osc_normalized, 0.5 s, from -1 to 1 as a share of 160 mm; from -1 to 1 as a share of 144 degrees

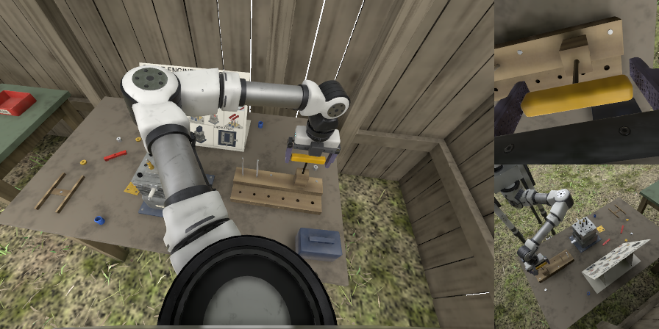R 637 -184 168, -1 0 -100, -15 -99 0, 110. Base. Head 0 54. Camera 243 0 693, 59 0 -81, 0 -100 0

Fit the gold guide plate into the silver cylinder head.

[-0.005, 0.002, 0.386, 0.000, 0.000, 0.000, -1.00, 0.000, 0.000, 0.000, 0.000, 0.000]
